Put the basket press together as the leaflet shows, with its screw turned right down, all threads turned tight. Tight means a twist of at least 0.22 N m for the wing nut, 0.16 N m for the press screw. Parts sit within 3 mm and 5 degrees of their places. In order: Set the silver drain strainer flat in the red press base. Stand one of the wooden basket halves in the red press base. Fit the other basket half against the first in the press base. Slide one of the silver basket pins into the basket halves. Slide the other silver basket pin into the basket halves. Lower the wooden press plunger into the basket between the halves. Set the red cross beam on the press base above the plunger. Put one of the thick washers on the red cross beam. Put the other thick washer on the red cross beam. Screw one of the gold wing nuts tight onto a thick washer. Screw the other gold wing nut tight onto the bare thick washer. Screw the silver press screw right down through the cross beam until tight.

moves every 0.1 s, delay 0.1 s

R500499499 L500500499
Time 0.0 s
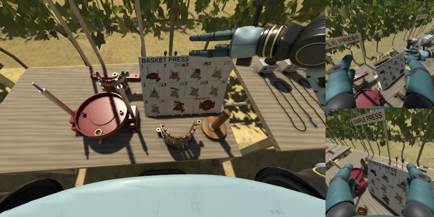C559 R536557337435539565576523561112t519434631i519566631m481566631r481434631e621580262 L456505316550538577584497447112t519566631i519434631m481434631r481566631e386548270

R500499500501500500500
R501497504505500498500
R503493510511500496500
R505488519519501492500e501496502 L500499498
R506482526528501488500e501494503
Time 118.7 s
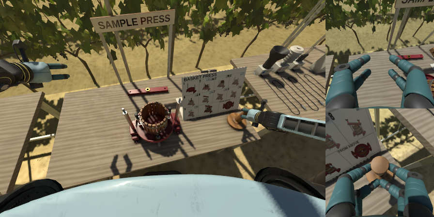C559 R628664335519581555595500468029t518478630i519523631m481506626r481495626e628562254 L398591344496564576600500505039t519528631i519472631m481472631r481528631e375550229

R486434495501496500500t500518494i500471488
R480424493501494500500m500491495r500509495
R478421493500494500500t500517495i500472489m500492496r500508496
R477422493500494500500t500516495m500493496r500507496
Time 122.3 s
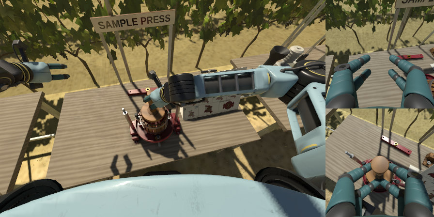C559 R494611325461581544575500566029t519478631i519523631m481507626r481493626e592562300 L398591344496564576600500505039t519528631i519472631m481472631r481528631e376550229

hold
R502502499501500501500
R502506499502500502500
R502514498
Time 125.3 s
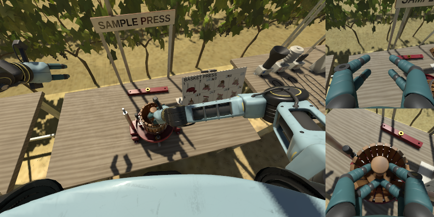C559 R494646325460579546575500566030t518478631i519524631m481507626r481493627e589579296 L398591344496564576600500505039t519528631i519472631m481472631r481528631e376550229

Rt501500500i500499500m500499500r500499500
Rt500498500i500502500m500502500r500498500
Rt500496500i500504500m500504501r500496501
Rt500490500i500509499m500516502r500484502
Rt500492500m500518503r500482503
Rt500497500i500503500m500516503r500484503 L501499499
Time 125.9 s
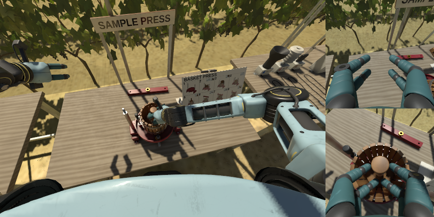C559 R494646325460579546575499566040t518472631i519528632m481512627r481488628e589579296 L398591344496564576600500505039t519528631i519472631m481472631r481528631e376550229

Ri500499500m500511502r500490502
Rr500494501
Rm500504501r500496501
hold
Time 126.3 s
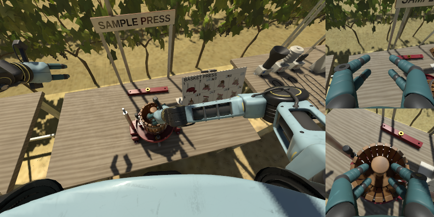C559 R494646325460579546575499566046t518469631i519532631m481527630r481473630e589579296 L398591344496564576600500505039t519528631i519472631m481472631r481528631e376550229

hold
R505488494
R510475491500501500500t500494500i500505500m500507500r500493500
R518458492499506500500i500506500
R524446497497514499500
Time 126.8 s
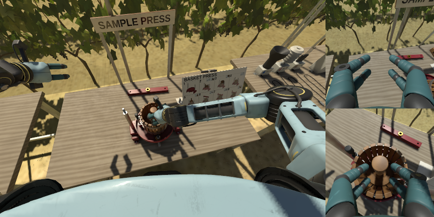C559 R495644324460579546575499566046t518469631i519531631m481530631r481470631e591578296 L398591344496564576600500505039t519528631i519472631m481472631r481528631e376550229

R531439507495525497500
R537439516493534497500e504469506
R543451523490543497500e501475506
R548465527489549498500
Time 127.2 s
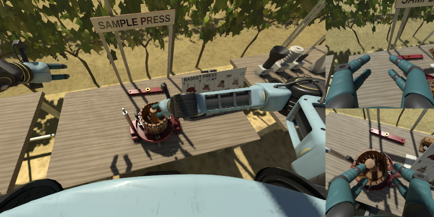C559 R505623326474583550589501546057t518463631i519537631m481536631r481464631e596569296 L398591344496564576600500505039t519528631i519472631m481472631r481528631e375550229

R552483529488552499500
R554496531488553500500
R555510531488554501500
R553519530489552502500
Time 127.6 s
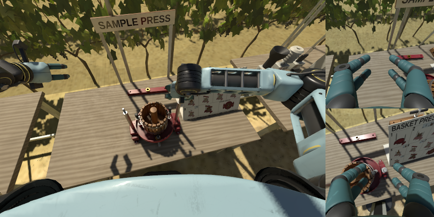C559 R523615335503590544599502488057t518463631i519537631m481537631r481463631e597565297 L398591344496564576600500505039t519528631i519472631m481472631r481528631e376550229

R545524525491545502500
R535522520494534502500
R522515511496521501500
hold
